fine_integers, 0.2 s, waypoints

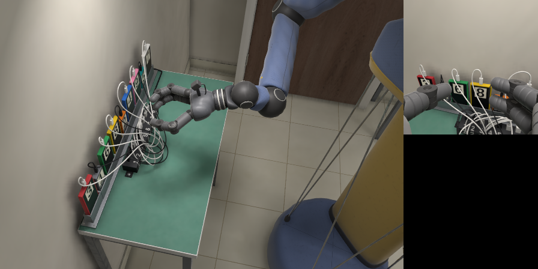R 691 -372 1051, 90 -35 -26, -38 -92 -8, 59, tips 0 -41 167, 15 40 169, -15 41 169. Base. Camera 896 324 1889, -28 -54 -79, -91 41 4
69060,-37222,105057,23046,-5300,17993,5922,0,-4130,16706,1517,4011,16918,-1517,4072,16939,0,0,0

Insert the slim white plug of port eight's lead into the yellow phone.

67988,-36469,105607,22959,-5335,18036,6025,0,-4152,16698,1517,4041,16926,-1517,4062,16948,-2,-2,-1
